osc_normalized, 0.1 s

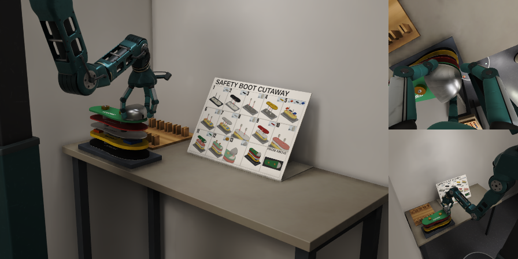R 501 21 240, -2 -3 -100, -91 -41 3, 73, tips 0 -43 152, 22 13 152, -57 33 153. Base. Camera -849 -1053 662, 81 52 -27, 54 -84 0

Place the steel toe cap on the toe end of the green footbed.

[0.000, 0.000, 0.000, 0.000, 0.000, 0.000, 0.21, 0.000, 0.000, 0.000, 0.000, 0.000, 0.000, 0.000, 0.000, 0.000, 0.000, 0.000, 0.000]
